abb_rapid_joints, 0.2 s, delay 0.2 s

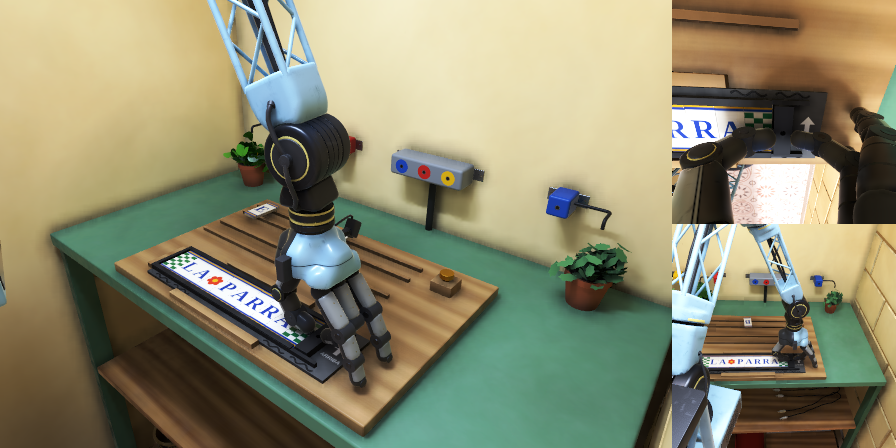R joints -1 39 -28 127 44 22 10, 527 -213 863, 1 -5 -100, 29 -96 5, 17, tips 0 -22 159, 30 95 176, 0 18 161, -30 95 176. Torso joints 541. Camera 231 -704 1330, 49 75 -45, 84 -55 1
MoveAbsJ [-1.0,38.8,-28.3,127.1,43.6,21.5,10.5], vmax, fine, tool0;
g_MoveTo 16.8;
Set_thumb [0.0,-22.1,158.6];
Set_index [30.3,94.7,176.2];
Set_middle [0.0,18.0,160.7];
Set_ring [-30.3,94.7,176.1];
Set_torso [540.9];

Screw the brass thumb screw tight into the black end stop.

MoveAbsJ [-4.9,36.5,-32.4,126.5,40.3,25.2,14.0], vmax, fine, tool0;
g_MoveTo 30.2;
Set_thumb [0.0,-27.9,157.6];
Set_index [30.3,117.0,163.1];
Set_middle [0.0,25.6,160.7];
Set_ring [-30.3,114.0,164.9];
